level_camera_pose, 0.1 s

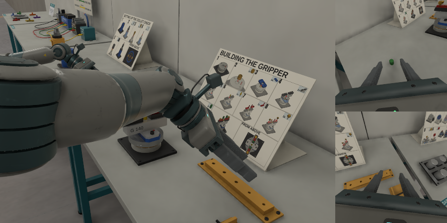R 172 398 554, 71 71 3, 4 0 -100, 60. L -261 493 1272, 79 60 -14, -17 0 -99, 66. Base. Camera 1353, 0 43 90, 100 0 0
R543600388571571503504500400060 L435623568579560486483500401066 B500500500

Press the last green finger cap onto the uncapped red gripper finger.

R543599389 L434623568
